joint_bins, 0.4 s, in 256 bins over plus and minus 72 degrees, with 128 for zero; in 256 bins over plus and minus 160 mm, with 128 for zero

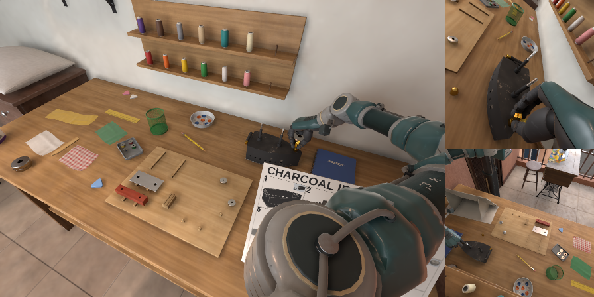R joints 94 128 -112 76 124 -47 -57, 144 -704 111, -1 1 -100, 98 -19 -1, 2, tips 14 38 124, 23 55 126, 5 56 125, -9 41 58, -21 41 52. Torso joints 733. Base. Head -60 45. Camera 91 -77 657, 36 -61 -71, -86 -51 0

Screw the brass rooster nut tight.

107 128 129 142 117 156 172 0 128 128 128 128 128 128 128 128 128 127 129 127 128 128 128 128 128 128 128 128 128
